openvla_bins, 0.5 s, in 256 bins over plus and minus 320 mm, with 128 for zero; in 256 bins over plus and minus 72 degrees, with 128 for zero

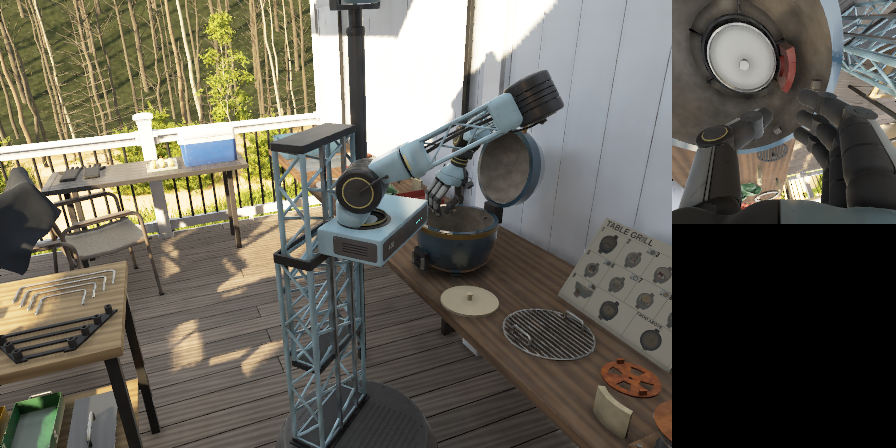R 395 -60 1805, -24 87 43, -90 -3 -44, 31, tips 0 -28 176, 30 26 178, 0 26 178, -30 26 178. Base. Camera 894, -5 -92 -38

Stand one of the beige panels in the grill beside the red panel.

117 104 150 154 149 106 53 128 128 128 128 128 128 128 128 128 128 128 128 128 128 128
